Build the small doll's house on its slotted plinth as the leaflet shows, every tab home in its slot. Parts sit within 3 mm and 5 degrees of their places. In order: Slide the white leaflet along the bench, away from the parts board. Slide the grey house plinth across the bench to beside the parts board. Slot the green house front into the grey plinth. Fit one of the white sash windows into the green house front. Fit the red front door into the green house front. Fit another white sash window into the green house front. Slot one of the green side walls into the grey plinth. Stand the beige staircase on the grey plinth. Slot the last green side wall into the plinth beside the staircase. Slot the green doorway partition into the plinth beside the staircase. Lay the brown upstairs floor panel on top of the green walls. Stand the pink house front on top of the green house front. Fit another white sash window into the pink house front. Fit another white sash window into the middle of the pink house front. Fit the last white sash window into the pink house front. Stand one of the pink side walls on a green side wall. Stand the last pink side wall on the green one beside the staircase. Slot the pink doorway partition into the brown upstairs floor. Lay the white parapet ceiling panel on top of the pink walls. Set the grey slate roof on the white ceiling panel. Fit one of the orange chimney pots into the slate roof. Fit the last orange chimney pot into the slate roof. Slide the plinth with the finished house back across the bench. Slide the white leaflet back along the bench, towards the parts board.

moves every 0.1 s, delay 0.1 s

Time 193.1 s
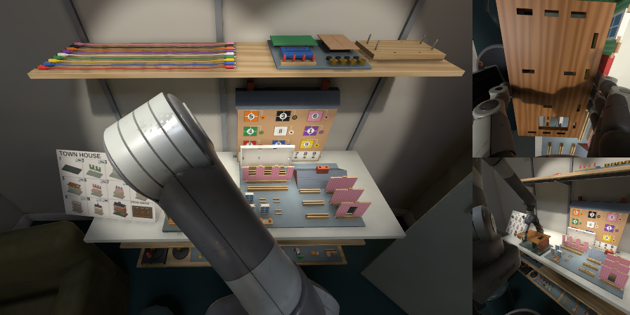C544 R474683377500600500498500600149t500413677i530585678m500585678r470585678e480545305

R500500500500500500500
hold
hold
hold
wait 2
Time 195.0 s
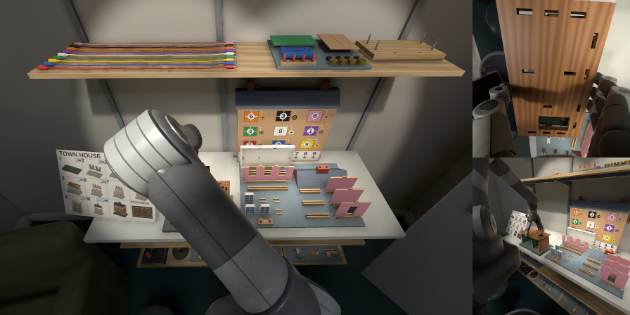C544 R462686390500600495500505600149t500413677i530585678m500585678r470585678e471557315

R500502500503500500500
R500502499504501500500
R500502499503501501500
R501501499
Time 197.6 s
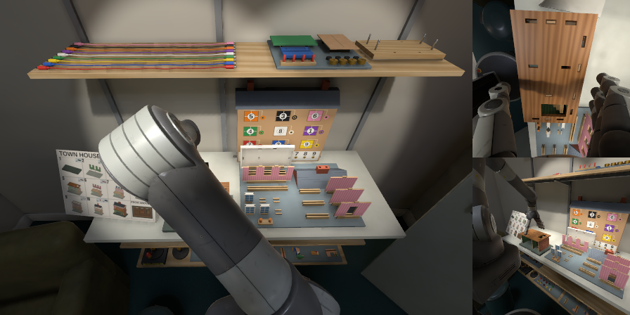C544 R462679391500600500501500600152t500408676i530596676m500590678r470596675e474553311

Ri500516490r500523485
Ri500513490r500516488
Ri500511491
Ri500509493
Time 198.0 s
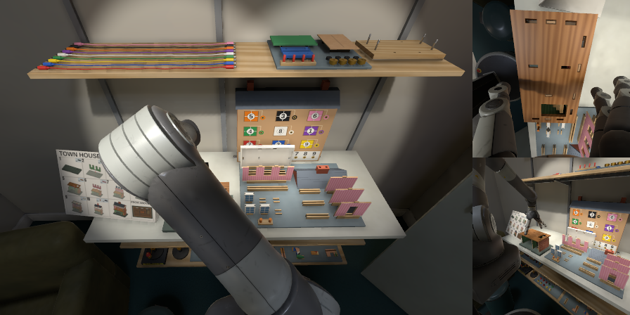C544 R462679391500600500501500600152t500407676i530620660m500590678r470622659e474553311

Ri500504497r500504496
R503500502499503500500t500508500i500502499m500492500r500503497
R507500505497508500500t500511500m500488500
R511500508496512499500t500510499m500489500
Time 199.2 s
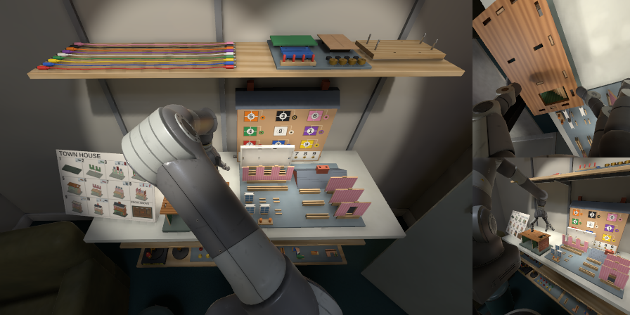C544 R475678399497599484550516585101t500431676i530625657m500555678r470620661e473562324

R513500509495515500500t500509500m500488500
R514500509495515500500t500509500m500488500
R513500509495515499500t500510500m500488500
R513500509495514499500t500510500m500488500
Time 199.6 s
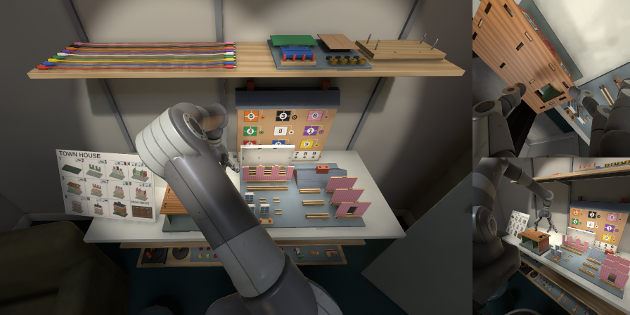C544 R480678403494597478567521572080t500440676i530625657m500543678r470620661e475565330

R513500509495514500500t500510500m500488500
R513501508495515500500t500511500m500488500
R513500508496515500500t500512500m500488500
R513500508496515500500t500512500m500489500
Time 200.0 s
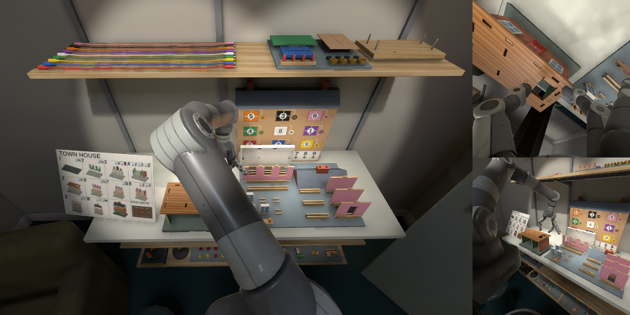C544 R486678407488595472583525550051t500453676i530625657m500527678r470620661e479571338

R513500509495515500500t500512500m500495500
R514501509495515499500t500512500m500496500
R514501509495515499500t500513500
R513500508495515500500t500513500
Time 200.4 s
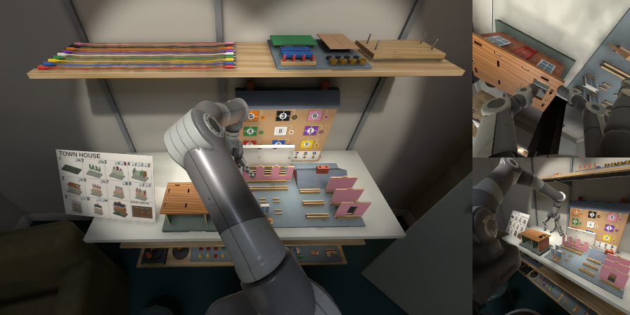C544 R492679411482593468592527527031t500467676i530625657m500521678r470620661e483575344

R513500508495514500500t500505500
R513501508496514500500t500505498i500498502m500490497r500503497e507511512
R513501508496515500500t500504500i500499500m500499500r500505496
R513501508495515500500t500506499i500499501m500494498r500504496
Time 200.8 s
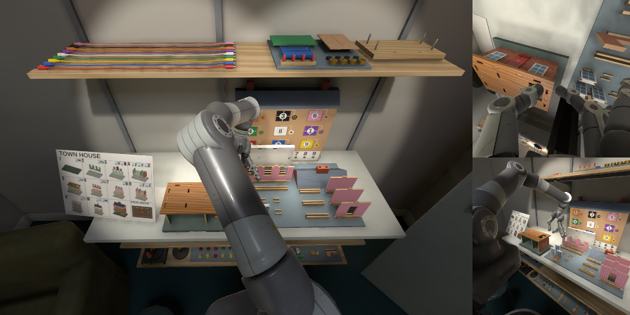C544 R498679414474591467596528503017t500474675i530624658m500515677r470619662e487580350

R514500509495515499500t500511497i500496503m500488495r500501499
R514501508495515499500t500501500i500503497m500502501r500504496
R512501508496514500500t500500501i500503497m500507503r500505496
R513501508496514500500r500505496
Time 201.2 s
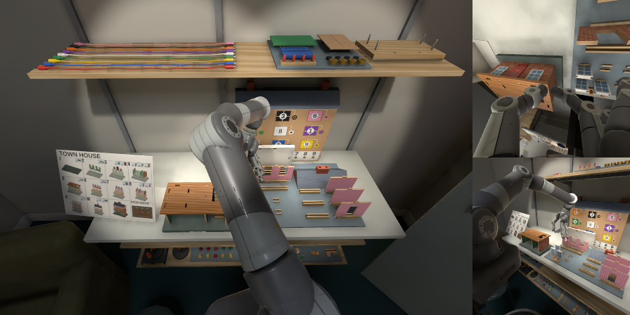C544 R503679417469589466595527482008t500480674i530622659m500512676r470619662e491583354

R513500508495515500500m500505501r500505496
R513501508495515500500m500502500
R513501508495515500500
R513501507495515499500
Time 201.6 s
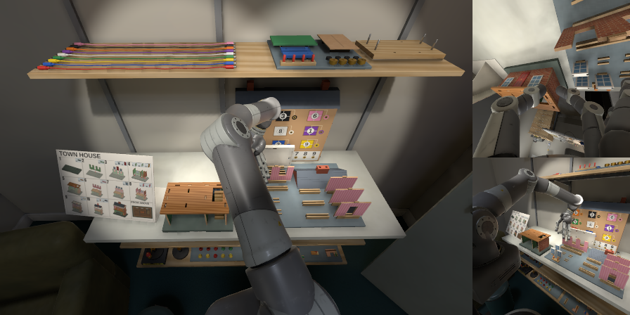C544 R508680421461586468588524458017t500478676i530624657m500519678r470624658e497587358

R514501507496515499500
R513501507496515500500
R514501507495515500500
R513501508495514500500
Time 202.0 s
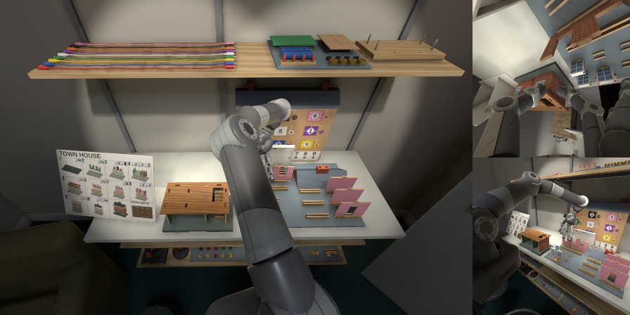C544 R515680425454584472574519435018t500478676i530624657m500519678r470625657e503591362

R513502507496514499500
R513502507496515499500e505510505
R513501507495515500500
R513502507495515500500
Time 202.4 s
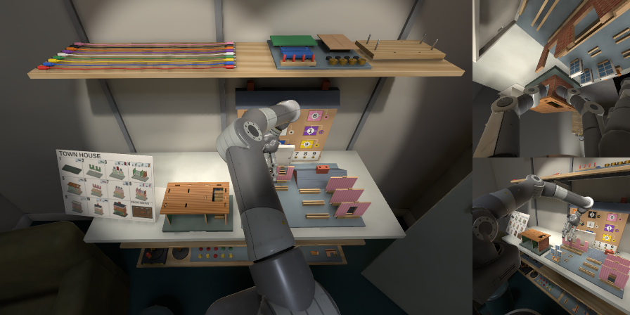C544 R520680428449583476559513421018t500478676i530624657m500519678r470625657e505594364

R513502506496515500500
R513502505496515500500
R513503505495515499500
R514504505495515499500
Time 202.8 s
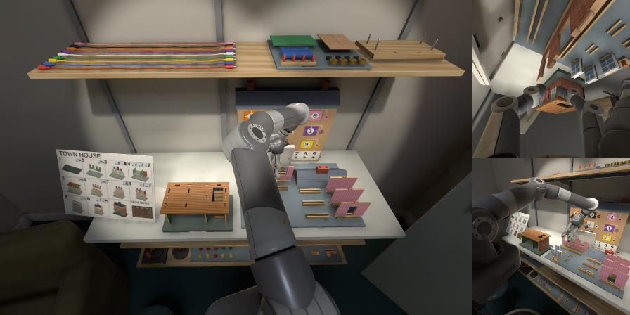C544 R526681431445581482539506408018t500478676i530624657m500519678r470625657e509597366

R513504505495514500500
R513505504495514500500
R513505504496515499500
R512505503496514499500
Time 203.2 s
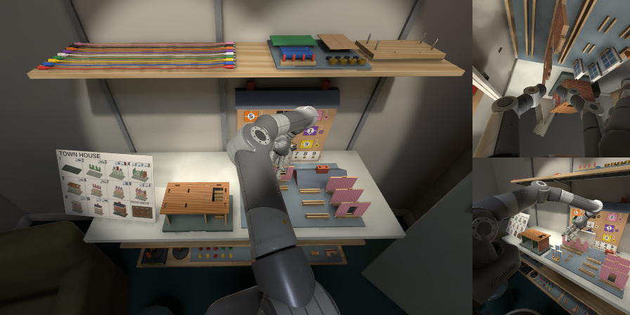C544 R532683433442581489517498401018t500478676i530624657m500519678r470625657e512601367

R511505503496512499500
R508505502497509500500
R503502501499504500500
hold
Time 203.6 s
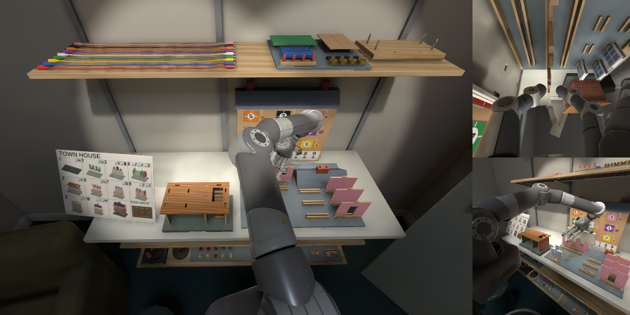C544 R536686434441581494501493400018t500478676i530624657m500519678r470625657e512604368

hold
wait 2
R500500499
hold
hold
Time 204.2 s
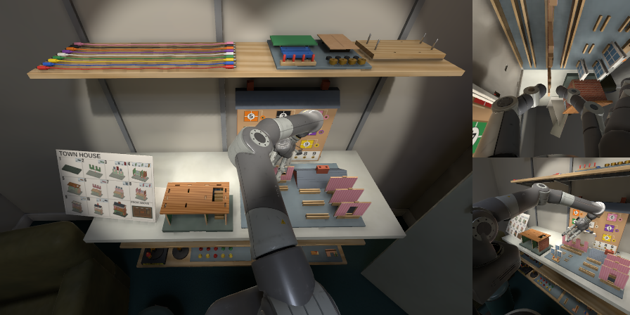C544 R536685434441581494501493400018t500478676i530624657m500519678r470625657e512604368

hold
R499508501e499510502
R499517502
R499519501499501500500
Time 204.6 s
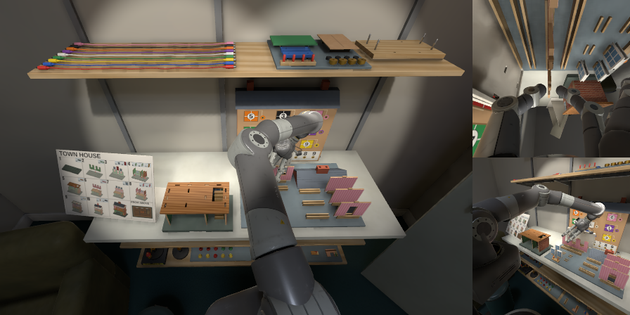C544 R535689435441581494501493400018t500478676i530624657m500519678r470625657e512607368

R500515500
R500509500
hold
hold
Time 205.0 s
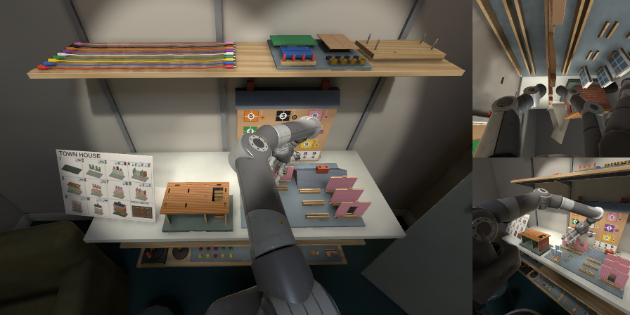C544 R535694435441581494500492400018t500478676i530624657m500519678r470625657e512610369

Rt500504500m500496500
Rt500505500m500495500
Rt500505500m500495500
Rt500505500m500495500
Rt500505500m500495500
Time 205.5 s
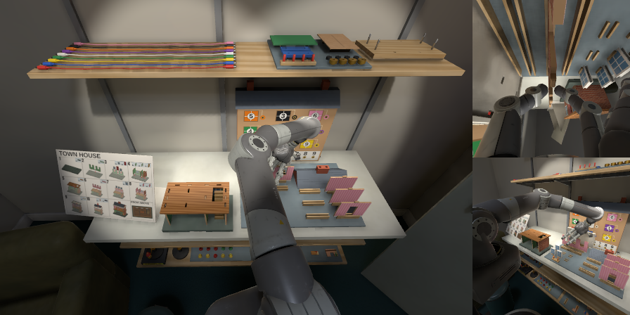C544 R535693435441581494500493400009t500483676i530624657m500515678r470625657e512610369

Rt500505500m500495500
Rt500505500m500494500
Rt500507496i500497502m500487494r500498502
Rt500515492i500493506m500475486r500494505
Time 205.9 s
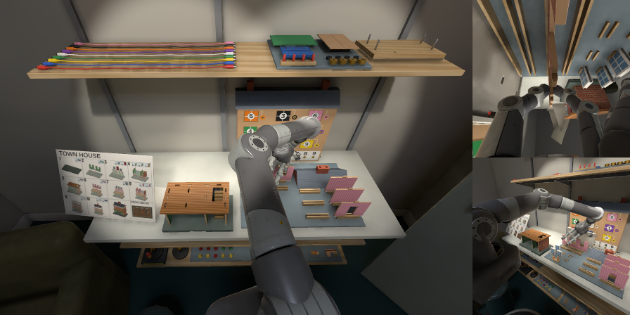C544 R535693435441581494500493400002t500486676i530624657m500512679r470625657e512610369

Rt500522487i500493506m500465478r500493506
Rt500522488i500492506m500467480r500493506
Rt500522489i500492506m500467480r500492506
Ri500492506r500492506
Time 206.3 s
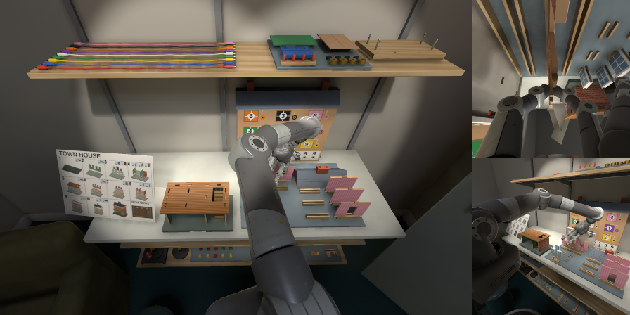C544 R535693435441581494500493400000t500488675i530616664m500510678r470618663e512610369

Ri500492505r500492506
Ri500492505r500492505
R500498499i500492505r500495503
R500489499i500492505
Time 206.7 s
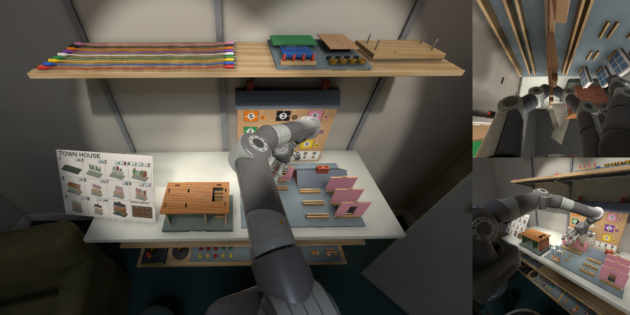C544 R535693435441581494500493400000t500488675i530607670m500510678r470609670e512610369

R498479499i500492504r500496502
R487473495
R474472490r500495503
R464471487i500497501r500495502
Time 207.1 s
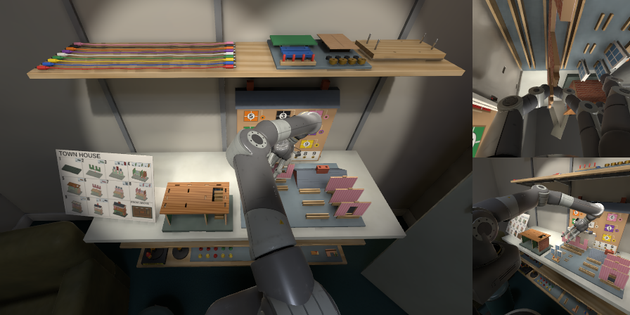C544 R533686434441581494500493400000t500488675i530598675m500510678r470603672e509604367

R461471484500499499500e462477481
R459472483
R457474483r500496502
R457475483
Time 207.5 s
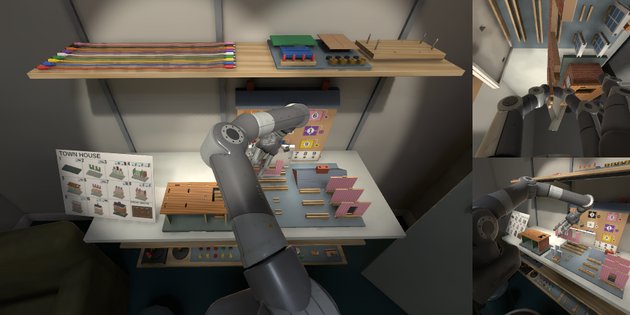C544 R514672426442581495500494400000t500488675i530595676m500510678r470598675e489591356

R457476483
R456478483
R456479482e469489472
R455480481
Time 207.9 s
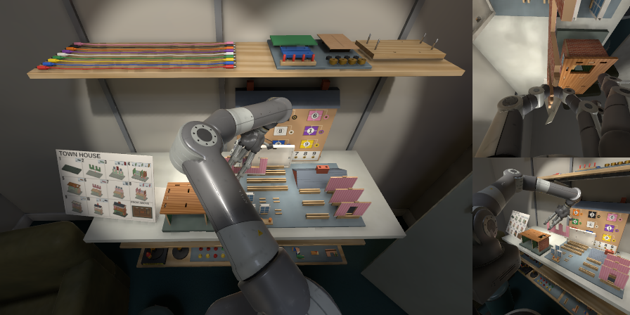C544 R494662418442581495500493400000t500488675i530595676m500510678r470595676e474584343

R454483481
R454488479
R455494478
R456503479
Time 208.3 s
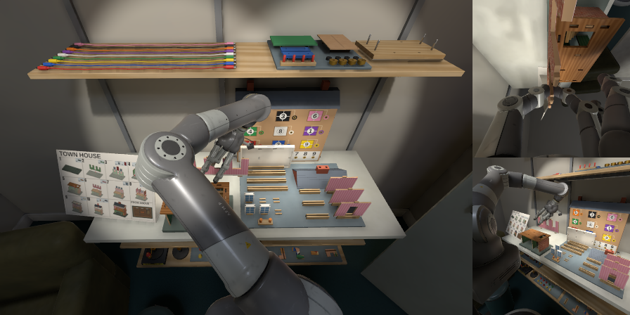C544 R476656411442581494500493400000t500488675i530595676m500510678r470595677e464582332

R459511480499499501500e475514474
R468512484
R479510489
R491505495
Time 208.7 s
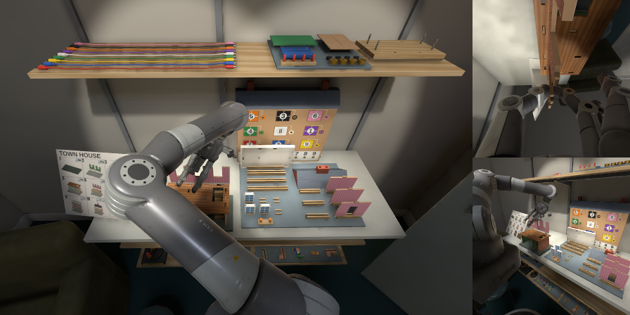C544 R458659402442581494501493400000t500488675i530595676m500510678r470595677e454586320

R498502499
hold
hold
hold
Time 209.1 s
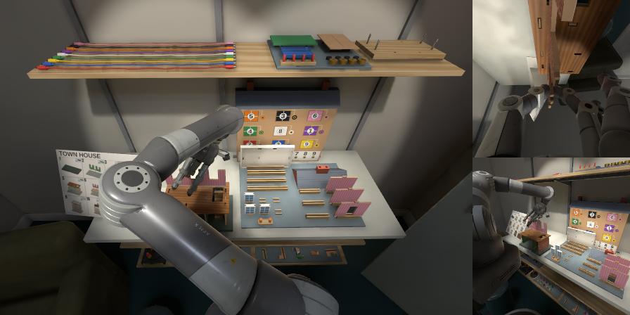C544 R456660401441581493501492400000t500488675i530595676m500510678r470595677e452587319

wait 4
R501502505499500499500
R501504510499499499500
R500505513499499499500
R500504511499499499500
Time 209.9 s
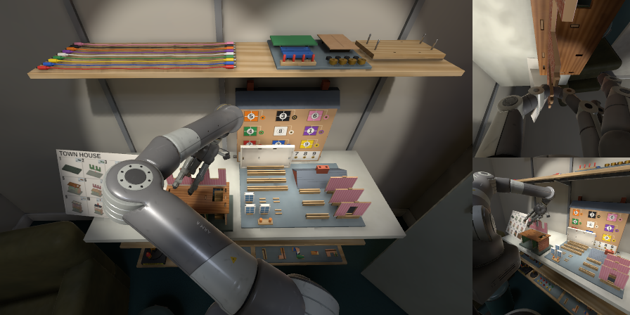C544 R456661403442581492502491400000t500488675i530595676m500510678r470595677e453588321

R500505506
R500505502
R500503500
hold
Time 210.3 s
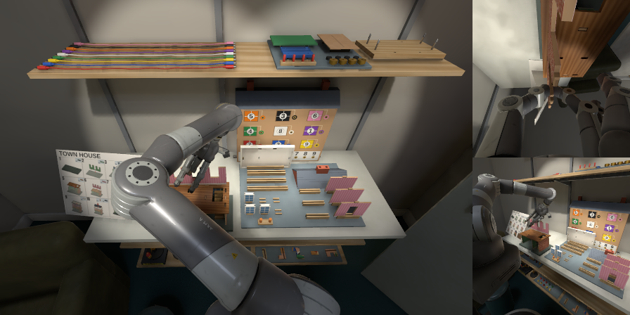C544 R456664406443582490503490401000t500488675i530595676m500510678r470595677e454591324

hold
hold
R501503500
R501505500
R500506500
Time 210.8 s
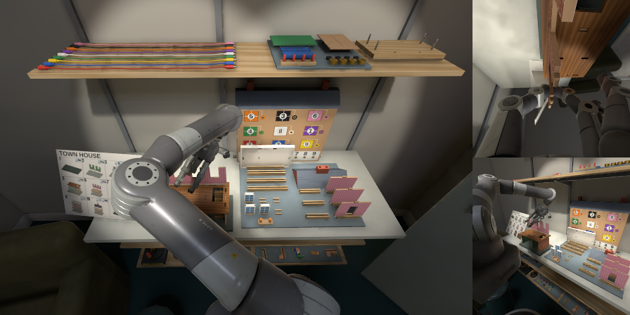C544 R456664406443581491503491400000t500488675i530595676m500510678r470595677e454591325

R500505500
hold
hold
R500502500
R500500500
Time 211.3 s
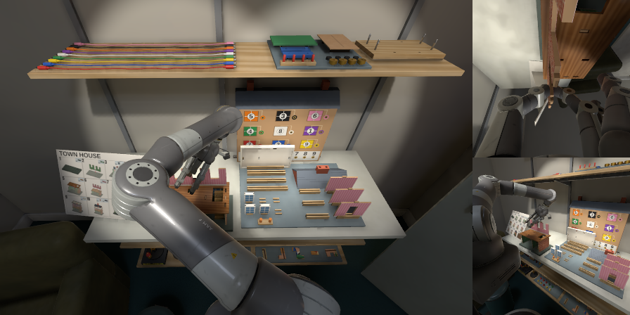C544 R456665406443581491503491400000t500488675i530595676m500510678r470595677e453592325

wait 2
Rt500511495m500482491
Rt500501500m500499500
Rt500498500m500501500
Rt500497500m500502500
Rt500496500m500503500
Rt500493500i500508496m500507500r500509496
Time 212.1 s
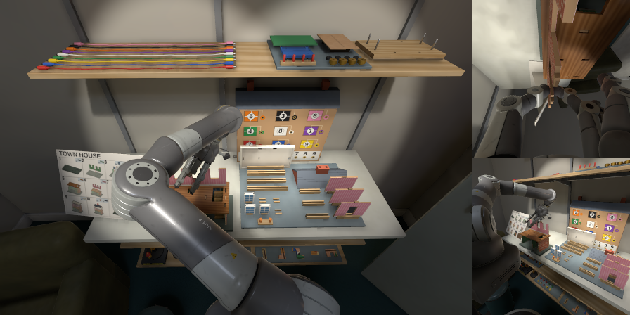C544 R456665406443582491503491400005t500485675i530595676m500513678r470595677e453592325

Rt500493500i500516491r500517491
Rt500496501i500517491r500517490
Ri500516490r500514491
Ri500513490r500511492
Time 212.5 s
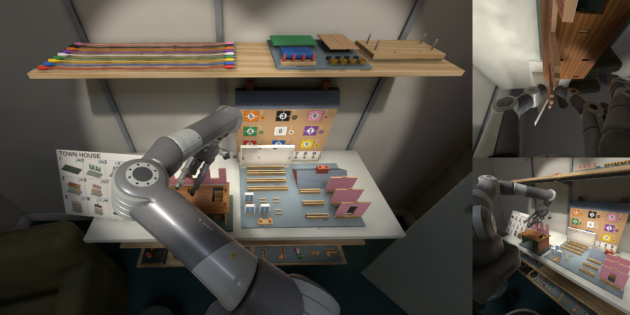C544 R456665406443582491503491400017t500479676i530611668m500519678r470611668e453592325

Rt500499500i500511491r500510492
Rr500507494
R500497500i500505496
R501492500r500505496
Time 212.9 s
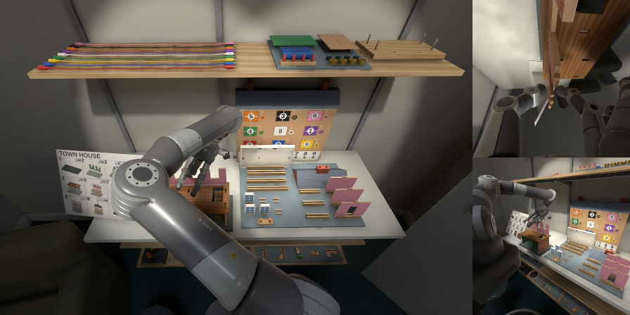C544 R456665406443582491503491400018t500478676i530623658m500520678r470620661e453592324

R501487499
R500483499
R508483500t500497500m500503500
R524486502
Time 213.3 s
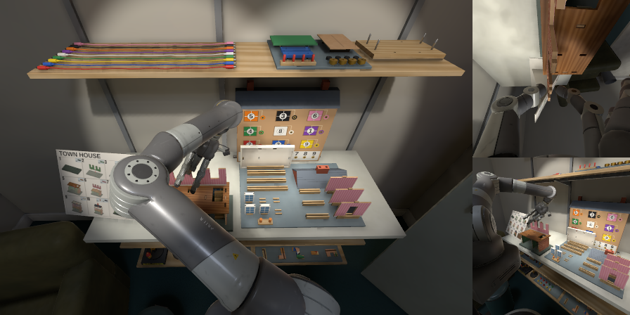C544 R457658406443582491503491400019t500477676i530625657m500520678r470624657e455586324

R538490502t500498500
R546492502500501501500e521484516
R548494501e522486518
R548496501
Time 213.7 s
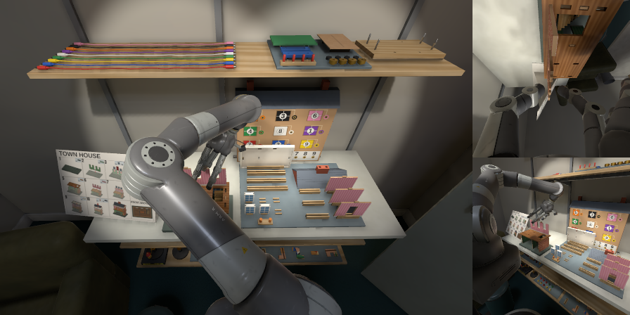C544 R476655406442581492502491400024t500476676i530625657m500522678r470625657e464579330

R548502501
R547510500501500500500
R542519499
R535530499
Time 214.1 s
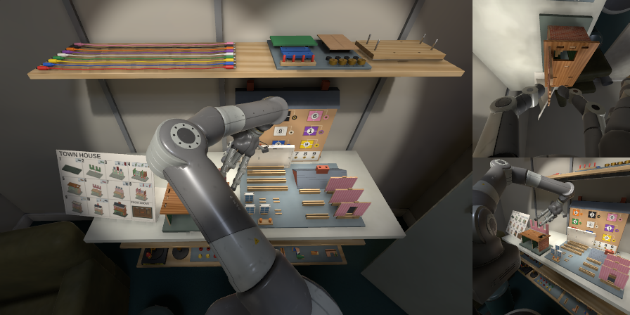C544 R497659406441581493502492400024t500476676i530625657m500522678r470625657e475576339

R529538500
R525541500500501500500
R523542499e507529520
R521543499e507530519
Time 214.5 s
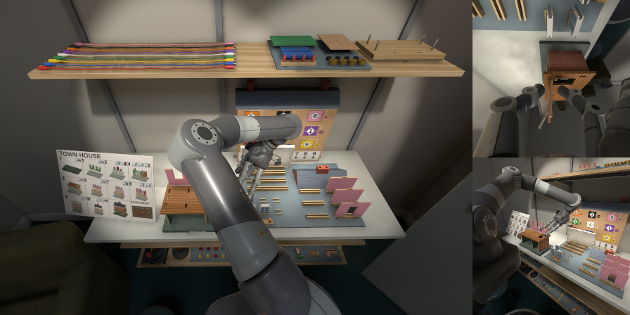C544 R507674406441580493501492400024t500476676i530625657m500522678r470625657e480583347

R519543499501500499500e508528517
R519542499e509528516
R516536499501501500500e508525513
R511526499
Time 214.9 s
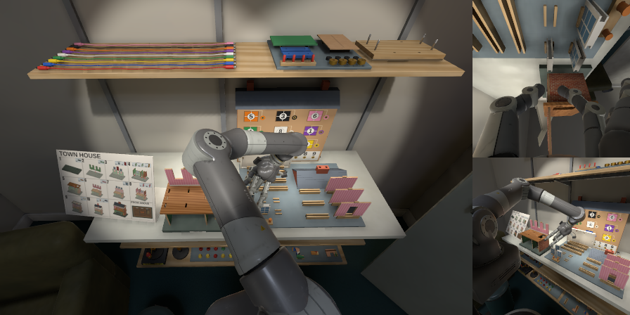C544 R516694406441580493501492400024t500476676i530625657m500522678r470625657e484596355

R506516499
R503506500
hold
hold
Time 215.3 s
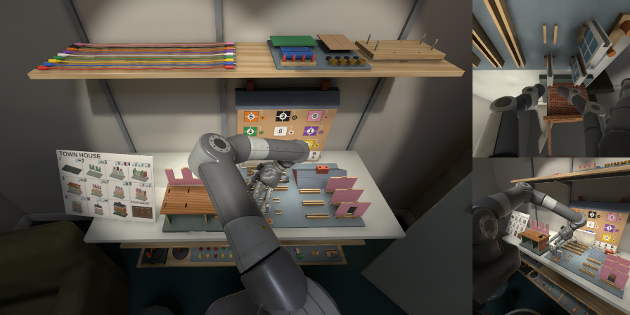C544 R518700406441580494501493400024t500476676i530625657m500522678r470625657e486602358

hold
hold
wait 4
R500508500
R500516500500499500500
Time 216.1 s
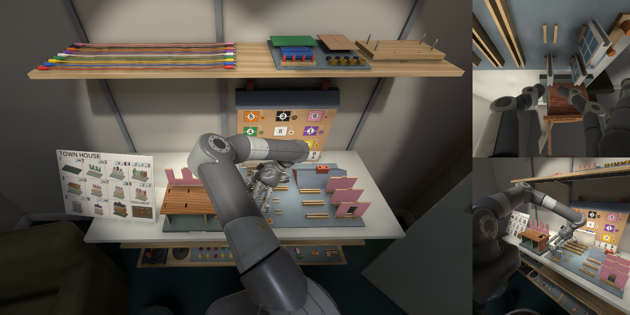C544 R518699406441581494501493400024t500476676i530625657m500522678r470625657e486602358

R500518501
R500516500
R500509499
hold
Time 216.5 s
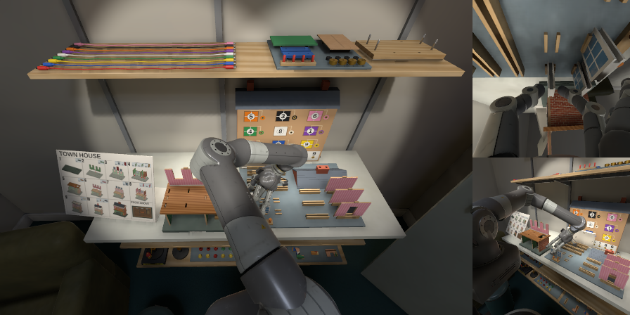C544 R518707406441581493502493400024t500476676i530625657m500522678r470625657e487607360

hold
Rt500505500m500495500
Rm500494500
Rt500505500
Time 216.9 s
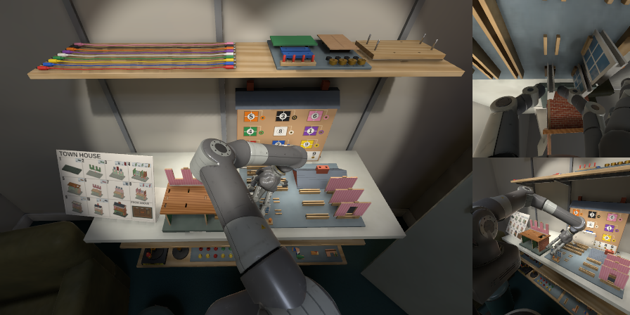C544 R518707406441581493502493400018t500478676i530625657m500519678r470625657e487607360

Rt500505500m500494500
Rt500505500m500494500
Rt500505500m500494500
Rt500502499m500496498
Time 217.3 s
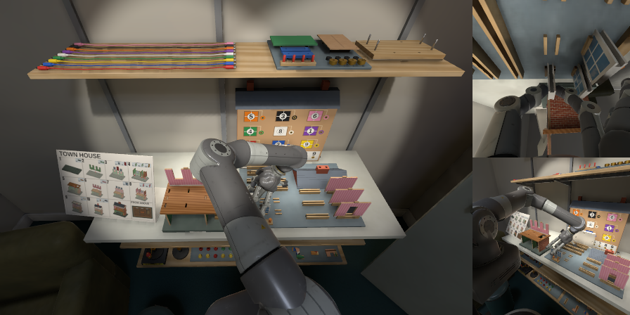C544 R518707406441581493502493400009t500482676i530625657m500515679r470625657e487607360

Rt500507496i500495504m500488494r500496503
Rt500512494i500493506m500480490r500493506
Rt500514494i500493506m500478490r500493506
Ri500492506r500492506
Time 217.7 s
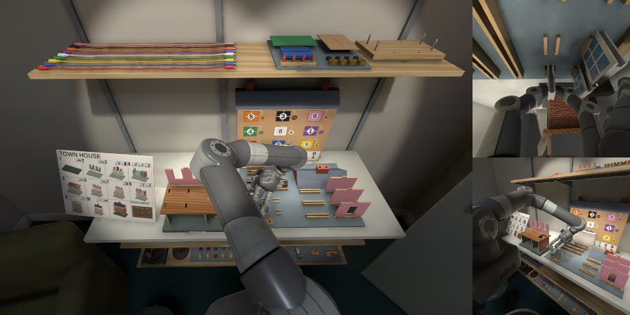C544 R518707406441581493502493400006t500483675i530619662m500513678r470619662e487607360

Ri500492506r500492506
Ri500492506r500492506
Ri500492505r500492505
Ri500492505r500492505
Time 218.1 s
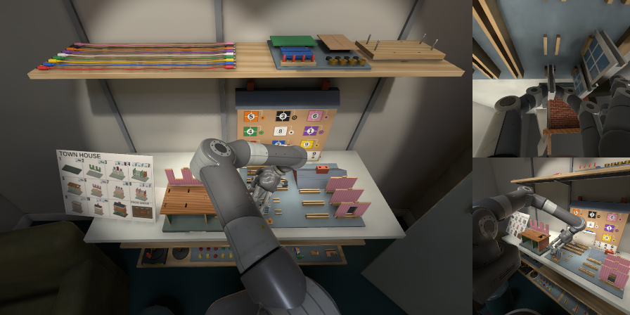C544 R518707406441581493502493400006t500483675i530611668m500513678r470611668e487607360

Ri500492505r500492505
R500496500i500492505r500492504
R500490500i500492504r500494503
R496478497
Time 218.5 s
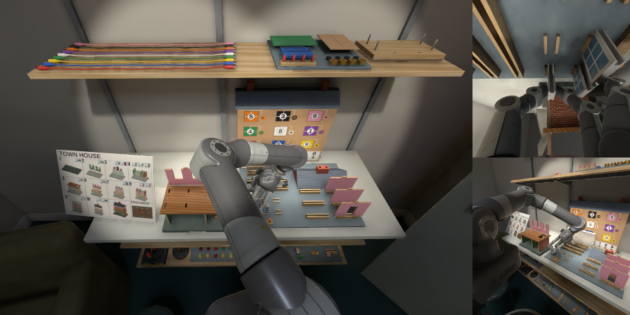C544 R518706406441581493502493400006t500483675i530601674m500513678r470601674e487607359

R492467493r500495502e491476489
R488460490500501500500i500497501e487471484
R486457489e488466481
R483456488499500501500e489465479
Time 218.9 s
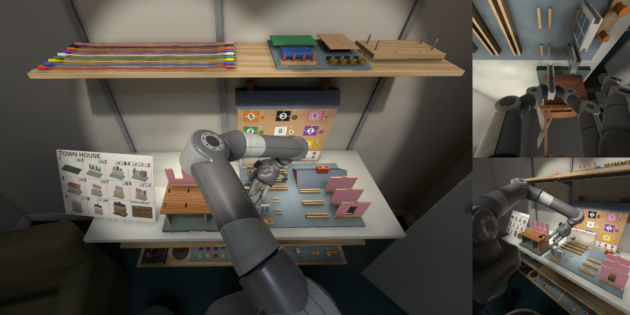C544 R514691402441581495500494400006t500483675i530596676m500513678r470596676e483596355

R480457487499500502500e489467477
R477460487
R473463487499500502500
R467468487
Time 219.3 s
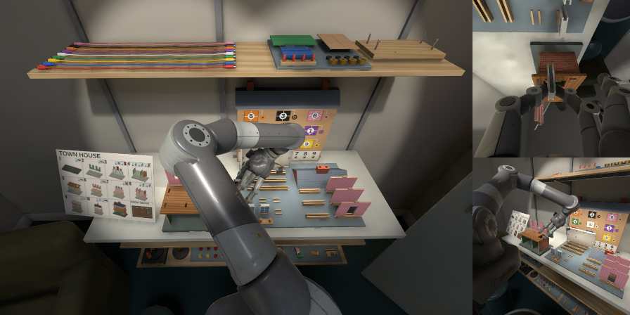C544 R505672397440580495500493400006t500483675i530595676m500513678r470595676e476581344

R462473487498500502500
R459477488498500502500
R458480489499499502500
R456482491499499503500
